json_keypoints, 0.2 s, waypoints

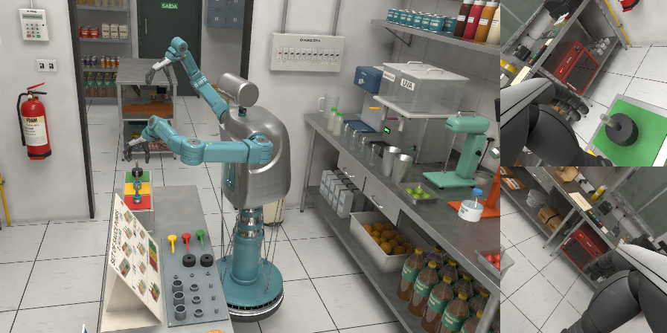R 403 -409 487, 0 0 -100, 100 0 0, 96, tips 15 -12 123, 21 106 124, 4 106 125. L 561 -74 214, 0 0 -100, -87 49 -1, 68, tips 17 -5 125, 23 -88 126, 6 -89 125. Base. Camera 731 1739 1039, -34 -84 -42, -94 34 8
{"right": {"points": [403.4, -408.7, 606.5, 345.0, -408.7, 486.7, 461.0, -408.7, 486.3], "thumb": [15.0, -12.0, 123.1], "index": [21.2, 105.6, 124.3], "middle": [4.0, 106.3, 125.3]}, "left": {"points": [560.4, -73.8, 333.5, 522.5, -52.6, 213.3, 599.1, -96.0, 213.8], "thumb": [16.7, -5.2, 124.6], "index": [23.4, -87.9, 125.6], "middle": [5.9, -88.6, 125.5]}, "base": [0.0, 0.0, 0.000]}

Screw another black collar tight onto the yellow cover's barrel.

{"right": {"points": [403.3, -408.3, 606.7, 344.9, -408.4, 486.9, 460.9, -408.4, 486.6]}, "left": {"points": [549.5, -30.4, 350.5, 509.8, -11.4, 230.5, 589.3, -49.3, 230.5], "thumb": [15.6, -4.9, 124.6], "index": [23.3, -88.6, 125.5], "middle": [6.5, -88.1, 125.4]}, "base": [-0.1, -0.1, 0.000]}
